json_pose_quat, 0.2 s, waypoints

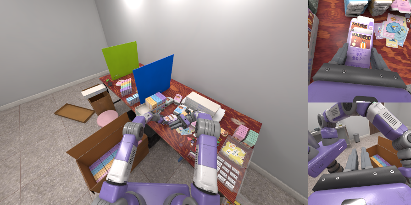R 457 -112 261, -42 90 -11, 91 42 0, 14. L 664 -89 59, 35 -61 -71, -87 -50 0, 63. Camera 52 2 895, 72 2 -70, 3 -100 0
{"right": {"position": [0.457, -0.112, 0.261], "rotation": [0.564, -0.402, -0.626, -0.359], "gripper": 0.014}, "left": {"position": [0.664, -0.089, 0.059], "rotation": [0.192, 0.800, -0.461, 0.332], "gripper": 0.063}}

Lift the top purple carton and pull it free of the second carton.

{"left": {"rotation": [0.191, 0.800, -0.462, 0.332], "gripper": 0.055}}
